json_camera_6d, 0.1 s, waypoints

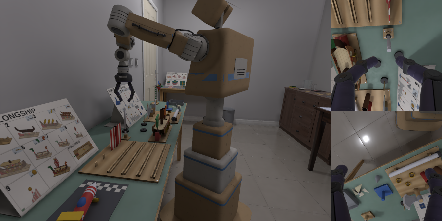R 273 -257 1456, -2 97 25, -63 18 -75, 126, tips 0 -74 146, 0 74 147. L -228 -64 999, -1 97 26, -98 -5 17, 28, tips 0 23 146, 0 -22 147. Base. Camera 423, 2 -97 -25
{"right": {"position": [0.273, -0.257, 1.456], "rotation": [0.775, 0.171, -0.608, -0.631, 0.183, -0.754], "gripper": 0.126, "thumb": [0.000, -0.074, 0.146], "index": [0.000, 0.074, 0.147]}, "left": {"position": [-0.228, -0.064, 0.999], "rotation": [-0.181, 0.254, -0.950, -0.984, -0.052, 0.173], "gripper": 0.028, "thumb": [0.000, 0.023, 0.146], "index": [0.000, -0.022, 0.147]}, "base": [0.000, 0.000, 0.000]}

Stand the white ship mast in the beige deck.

{"right": {"position": [0.273, -0.257, 1.457], "rotation": [0.776, 0.168, -0.609, -0.631, 0.183, -0.754], "gripper": 0.126, "thumb": [0.000, -0.074, 0.146], "index": [0.000, 0.074, 0.147]}, "left": {"position": [-0.233, -0.037, 1.002], "rotation": [-0.181, 0.249, -0.952, -0.983, -0.056, 0.172], "gripper": 0.028, "thumb": [0.000, 0.023, 0.146], "index": [0.000, -0.023, 0.147]}, "base": [0.001, -0.001, 0.000]}
